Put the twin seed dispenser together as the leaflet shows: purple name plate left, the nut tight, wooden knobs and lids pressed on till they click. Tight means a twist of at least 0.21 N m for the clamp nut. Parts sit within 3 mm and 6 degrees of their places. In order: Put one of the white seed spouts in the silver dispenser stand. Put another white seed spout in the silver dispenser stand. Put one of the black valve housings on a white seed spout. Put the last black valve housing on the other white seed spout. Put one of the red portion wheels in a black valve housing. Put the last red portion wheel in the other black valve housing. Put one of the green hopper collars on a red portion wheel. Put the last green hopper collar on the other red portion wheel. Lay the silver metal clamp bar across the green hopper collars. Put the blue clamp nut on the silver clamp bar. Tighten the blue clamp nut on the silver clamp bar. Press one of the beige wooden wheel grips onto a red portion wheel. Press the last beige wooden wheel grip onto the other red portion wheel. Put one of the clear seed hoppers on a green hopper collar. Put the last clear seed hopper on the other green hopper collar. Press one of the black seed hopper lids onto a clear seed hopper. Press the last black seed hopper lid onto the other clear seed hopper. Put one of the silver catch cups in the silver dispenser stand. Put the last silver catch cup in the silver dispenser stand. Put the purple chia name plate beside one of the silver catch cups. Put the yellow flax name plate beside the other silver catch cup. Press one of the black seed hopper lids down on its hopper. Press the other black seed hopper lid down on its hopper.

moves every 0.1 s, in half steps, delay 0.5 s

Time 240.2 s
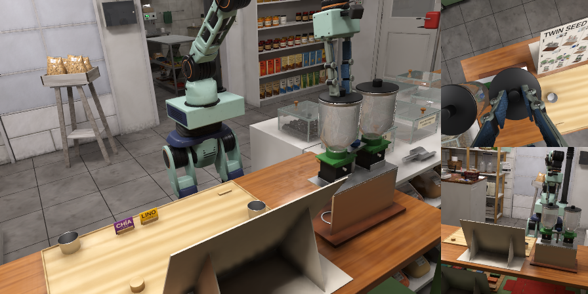C524 R571566461508598484413499451030e510507538

hold
hold
R500498500
R498492499498500503500
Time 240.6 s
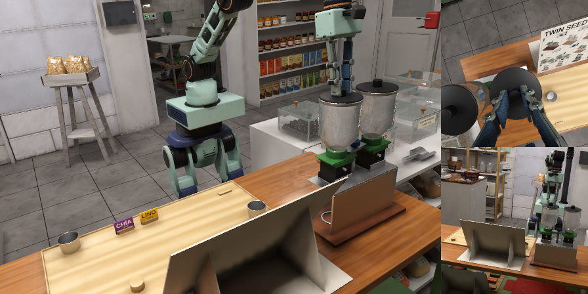C524 R572566461507599485413499452023e511509538

R497488500499500504500
R497490500499500504500
hold
R496498499
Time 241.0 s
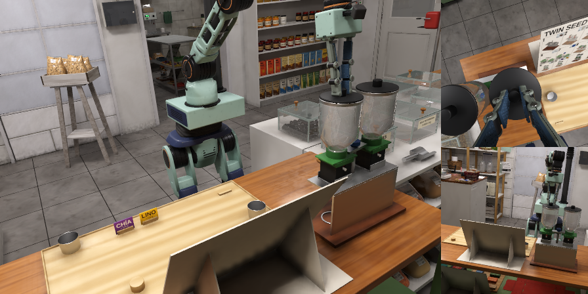C524 R572566461507599485413499452022e511509538

hold
hold
R497506500
R497512500
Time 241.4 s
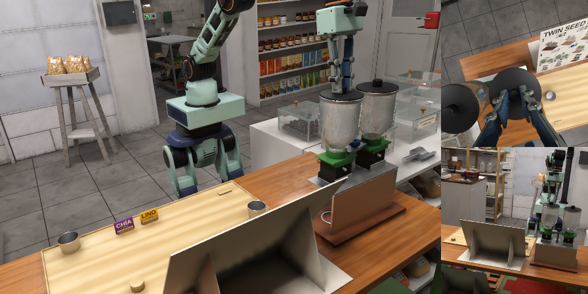C524 R572564461506599485413498451022e512509538

hold
R497502498
hold
R496500499498500503515
